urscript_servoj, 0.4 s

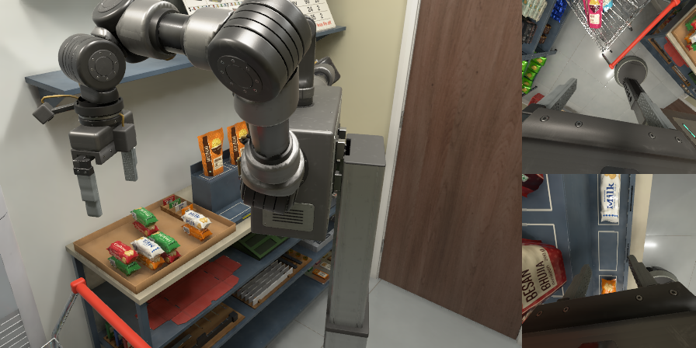R joints 67 99 -102 88 -57 -7 4, 213 -762 1012, -5 -21 -98, -97 24 0, 66. L joints 11 142 14 118 -81 57 125, 296 448 1474, 0 0 -100, 0 -100 0, 110. Torso joints 929. Base. Camera -71 1017 1822, 19 -87 -45, -98 -21 0
servoj([1.1766, 1.7235, -1.7739, 1.5281, -0.9904, -0.1304, 0.0641]) # right
rq_move(101) # right
servoj([0.1847, 2.4867, 0.2384, 2.0625, -1.4145, 0.9939, 2.1745]) # left
rq_move(0) # left
set_torso([0.929])
set_base([0.000, 0.000, 0.0000])

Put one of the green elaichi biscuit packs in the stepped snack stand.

servoj([1.1978, 1.6514, -1.6175, 1.8709, -1.2015, -0.2920, 0.2220]) # right
servoj([0.1811, 2.4865, 0.2386, 2.0600, -1.4131, 0.9934, 2.1745]) # left
set_base([0.000, 0.000, -0.0002])
